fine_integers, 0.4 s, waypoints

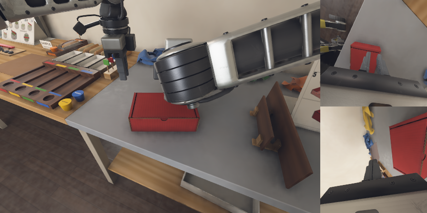R 471 -20 207, 91 0 -42, -42 -1 -91, 0. L 524 130 162, 0 0 -100, 100 2 0, 19. Base. Head 2 41. Camera 124 3 379, 75 3 -66, 4 -100 0
47101,-2010,20660,-15286,15127,-9730,0,52419,12997,16220,22036,22387,-6,1892,0,0,0,363,7147

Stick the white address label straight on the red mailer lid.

46759,-1834,17909,-15344,15042,-9683,19,52607,12408,15727,22033,22391,-8,1892,-1,3,4,356,7147
